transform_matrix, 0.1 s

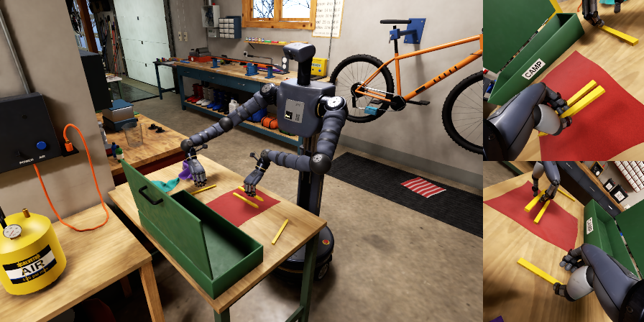R 610 -246 64, 1 0 -100, 15 99 0, 35, tips 15 22 124, 21 72 125, 4 72 125, -13 73 122, -28 74 109. L 461 4 43, 0 0 -100, -100 7 0, 9, tips 15 -33 124, 22 -57 126, 4 -57 125, -12 -55 122, -28 -53 109. Base. Camera 1371 953 926, -59 -66 -46, -74 68 -2
right matrix: -0.988 0.153 0.006 0.610 0.153 0.988 0.001 -0.246 -0.006 0.002 -1.000 0.064; gripper: 0.035; thumb: 0.015 0.022 0.124; index: 0.021 0.072 0.125; middle: 0.004 0.072 0.125; ring: -0.013 0.073 0.122; little: -0.028 0.074 0.109
left matrix: -0.068 -0.998 0.004 0.461 -0.998 0.068 0.004 0.004 -0.005 -0.004 -1.000 0.043; gripper: 0.009; thumb: 0.015 -0.033 0.124; index: 0.022 -0.057 0.126; middle: 0.004 -0.057 0.125; ring: -0.012 -0.055 0.122; little: -0.028 -0.053 0.109
base: 0.000 0.000 0.000

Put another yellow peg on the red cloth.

right matrix: -0.988 0.154 0.006 0.610 0.154 0.988 0.000 -0.246 -0.006 0.001 -1.000 0.062; index: 0.021 0.071 0.125; middle: 0.004 0.071 0.125; ring: -0.013 0.072 0.122
left matrix: -0.068 -0.998 0.005 0.461 -0.998 0.068 0.004 0.004 -0.004 -0.004 -1.000 0.042; gripper: 0.000; thumb: 0.016 -0.048 0.120; index: 0.020 -0.047 0.122; middle: 0.004 -0.053 0.123; ring: -0.012 -0.052 0.121; little: -0.028 -0.054 0.109
